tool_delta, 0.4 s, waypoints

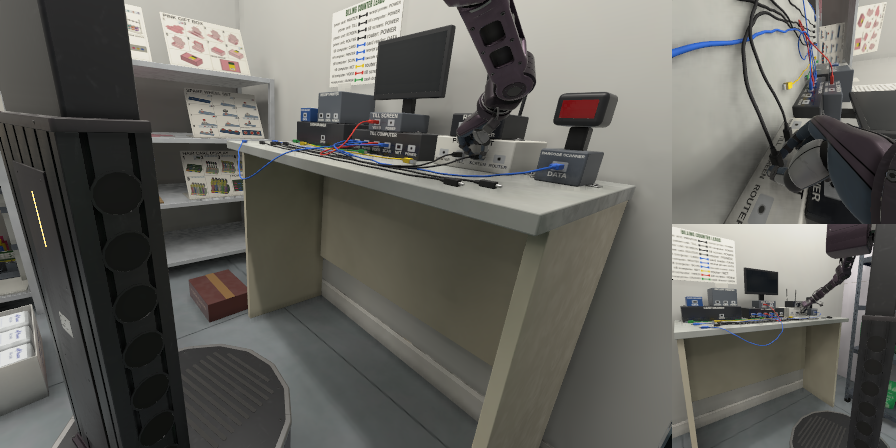R 331 48 727, 52 77 37, -60 1 80, 5, tips 16 27 104, 14 53 104, 6 38 53, -8 36 47, -18 35 42. Base. Camera 939, 2 31 95, 100 -6 0

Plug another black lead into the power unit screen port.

R498501473499500501502t498497500i499500500m500499503r500499502l500500502 B500500500
